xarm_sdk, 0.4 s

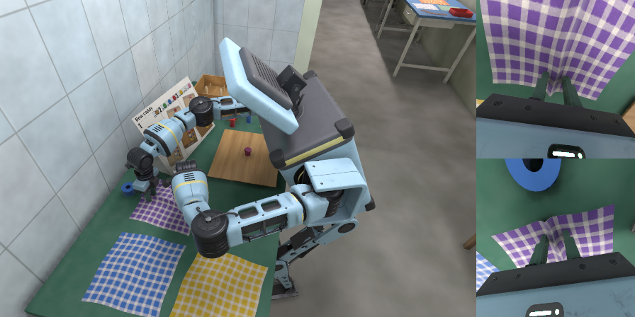R 633 -42 13, -1 1 -100, -42 -91 -1, 29. L 467 32 13, 0 0 -100, -40 -92 0, 29. Base. Camera 394 718 912, -11 -72 -68, -99 13 3
right.set_servo_cartesian([632.9, -41.7, 13.3, -179.7, 0.5, -24.6])
right.set_gripper_position(225)
left.set_servo_cartesian([467.3, 31.7, 13.3, -179.9, -0.1, -23.4])
left.set_gripper_position(220)
base.move(0.0, 0.0, 0.0)

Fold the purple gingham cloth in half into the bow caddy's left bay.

right.set_servo_cartesian([633.1, -39.9, 9.3, -179.3, 0.7, -24.6])
right.set_gripper_position(179)
left.set_servo_cartesian([468.2, 34.6, 9.3, -179.2, -0.4, -23.4])
left.set_gripper_position(182)
